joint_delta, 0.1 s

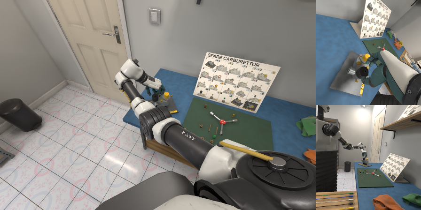R joints 54 -8 40 -42 -107 107, 580 -266 144, -2 -4 -100, -31 -95 5, 43, tips 15 18 124, 24 76 125, 6 76 125, -10 40 66, -21 39 59. Torso joints 395. Base. Head -26 49. Camera 69 -36 694, 58 -28 -76, -43 -90 1

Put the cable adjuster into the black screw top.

R495505527496486481486t500504500i500490500m500491500r500500500l501500500 B500500500 E501500
